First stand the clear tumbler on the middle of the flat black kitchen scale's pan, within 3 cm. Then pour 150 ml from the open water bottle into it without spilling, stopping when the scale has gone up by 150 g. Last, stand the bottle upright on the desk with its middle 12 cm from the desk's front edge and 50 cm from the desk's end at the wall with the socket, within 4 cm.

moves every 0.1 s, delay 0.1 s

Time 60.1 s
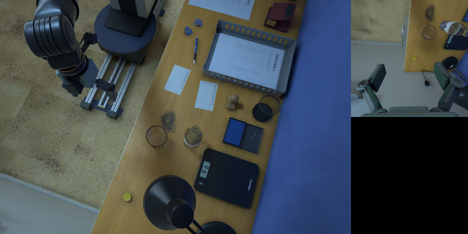C573 R447666316509599487598489483096e439619346

hold
B505500505
B517500518
B533500534
B547499548
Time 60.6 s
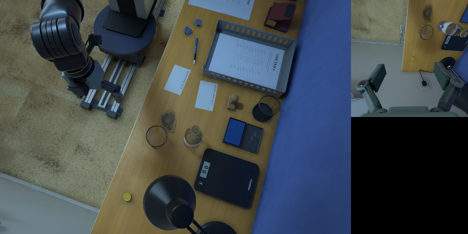C573 R453666313509599487598489486096e442619344

B554497556
B555495557
B548494551
B536494539
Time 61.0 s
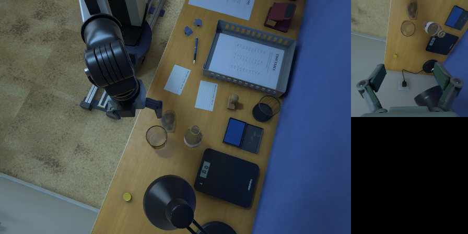C573 R480666301511599489599489502096e463619331

B520496522
hold
hold
hold
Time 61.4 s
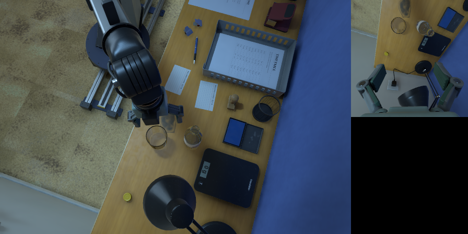C573 R490666298511599490599489507096e474619326

hold
hold
hold
R498509502500507499500
R497519505501515498500
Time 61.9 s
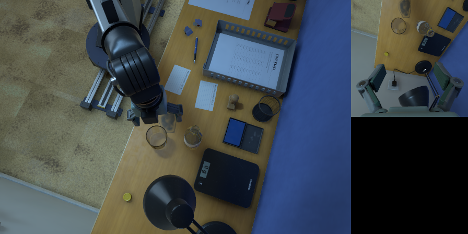C573 R489666299512599490599489507096e474619326

R495528508501525497500
R495532508501532496500
R495532508501537495500
R495530508501539494500
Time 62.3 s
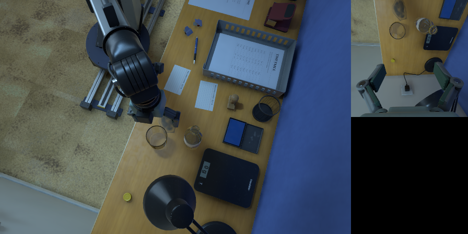C573 R488676301512598487596485476096e472627330

R495527507502540493500
R496525507502540493500
R496524506502540493500
R496524506502540493500
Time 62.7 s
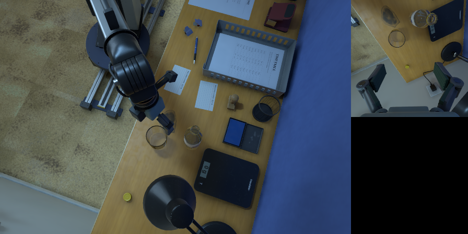C573 R486686304513598483572479434096e470636335

R496523505502539492500
R496522505502539492500
R496522506502539491500
R496523506502539491500
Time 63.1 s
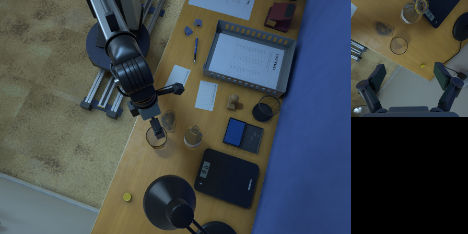C573 R485694306513597480531476408096e468644339

R497523506502539491500
R497522505502539490500
R497523506502539490500
R496524506502539489500
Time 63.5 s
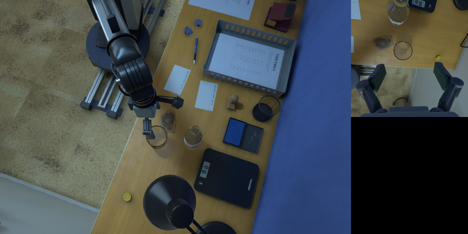C573 R484702307514596476482478404096e466652343

R496525506502539489500
R496526506502539489500
R495528506502538488500
R495529507502537488500
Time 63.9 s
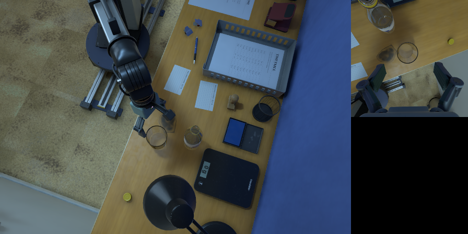C573 R482711310514595471438486423096e465660348

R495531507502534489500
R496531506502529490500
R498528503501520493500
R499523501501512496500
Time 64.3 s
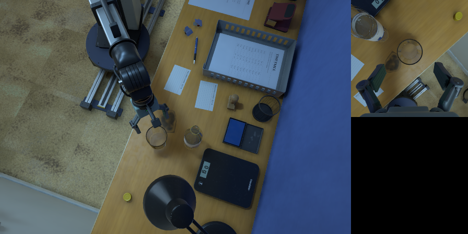C573 R481722312514594468412498453096e463670352

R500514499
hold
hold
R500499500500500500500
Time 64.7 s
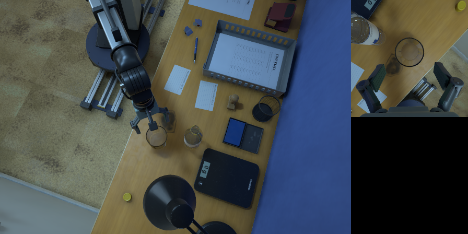C573 R481727312514594468408500460096e463675353

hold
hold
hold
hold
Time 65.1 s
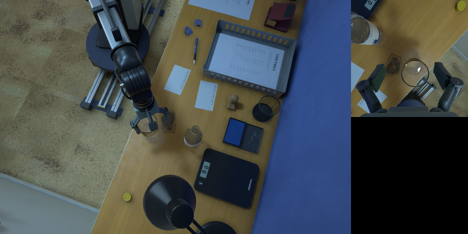C573 R481726312514594468408500460096e463675353

R496501506
R491502512
R484504521501501500500
R480508526
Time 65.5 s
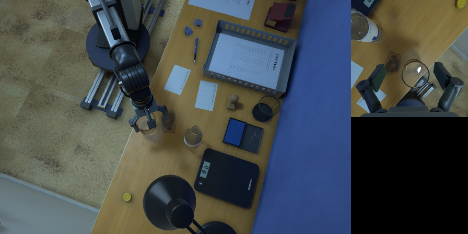C573 R479727314514594468408500460096e462675355

R481514523501502500500
R486520516
R494527504
R500532495
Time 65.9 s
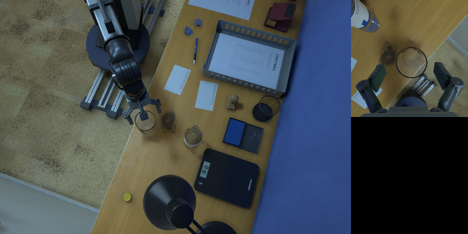C573 R473732321513594468408500462096e456679362

R504535489
R505536488
R504530490
R503522493
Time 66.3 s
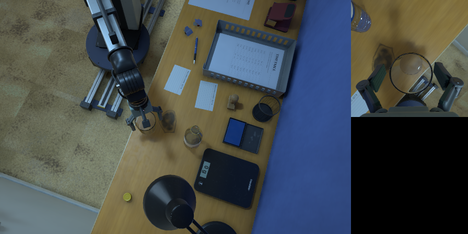C573 R474744318513594468408500462096e457689360

R502512496
hold
hold
R500500500501500500469
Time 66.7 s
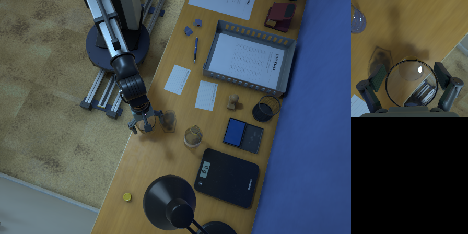C573 R475749317513594468408500462096e457694358

hold
hold
hold
hold
